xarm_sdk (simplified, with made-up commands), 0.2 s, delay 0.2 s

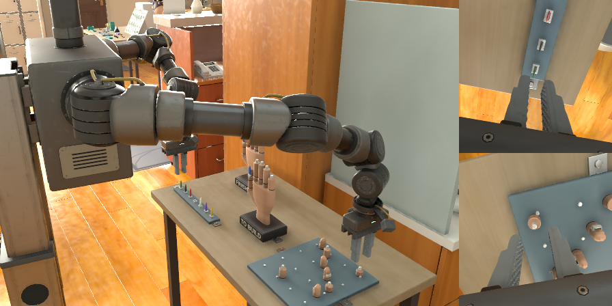R 647 -352 74, 0 0 -100, -99 -13 0, 31. L 377 289 86, 0 0 -100, -99 -13 0, 15. Base. Camera -26 -1089 749, 36 85 -39, 92 -40 -1
right.set_servo_cartesian([647.3, -352.1, 74.2, 179.8, 0.1, -82.4])
right.set_gripper_position(237)
left.set_servo_cartesian([376.8, 288.8, 86.4, -179.9, 0.0, -82.6])
left.set_gripper_position(117)
base.move(0.0, 0.0, 0.0)

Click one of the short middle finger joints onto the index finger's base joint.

right.set_servo_cartesian([648.9, -353.4, 64.9, 180.0, -0.1, -82.4])
left.set_servo_cartesian([376.6, 289.7, 86.1, -179.9, 0.0, -82.6])
base.move(0.1, 0.0, 0.0)
